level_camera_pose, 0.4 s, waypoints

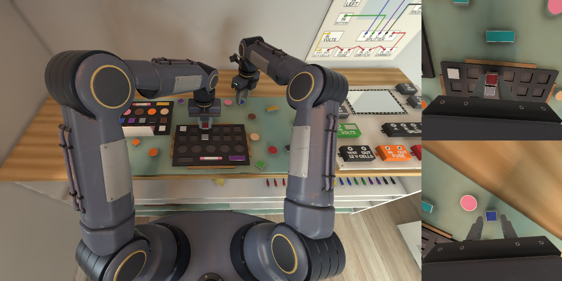R 138 565 595, 0 100 0, 77 0 63, 38. L -22 563 444, 0 100 0, 100 0 1, 25. Base. Head -1 56. Camera 610, 0 84 55, 100 0 0
R535641399500600500577500563038 L495641361500600500600500501025 B500500500 E500500

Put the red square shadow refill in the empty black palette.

R534641399500600500578500562038 L494641361500600500600500502019
